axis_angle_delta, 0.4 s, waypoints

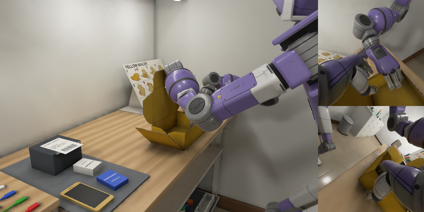R 467 -93 806, 24 5 -97, -19 98 0, 33, tips 15 23 124, 21 72 126, 4 71 125, -12 72 122. L 519 -72 883, 1 -6 -100, -5 100 -6, 36, tips 15 -22 124, 21 -75 125, 4 -72 125, -12 -73 122. Base. Camera 84 930 1214, 48 -83 -28, -86 -50 0

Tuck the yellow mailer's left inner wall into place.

right position: 0.0 0.0 0.1; gripper: 3.8; thumb: 0.0 -0.3 0.0; index: 0.0 0.1 0.0; middle: 0.0 0.2 0.0; ring: 0.0 0.2 0.0
left position: -0.2 2.0 1.6; rotation: 0.34 0.81 -0.48 0.1; gripper: 3.9; thumb: 0.0 0.2 0.0; index: 0.0 0.1 0.1; middle: 0.0 -0.3 0.0; ring: 0.0 -0.1 0.0
base: 0.0 0.0 0.0
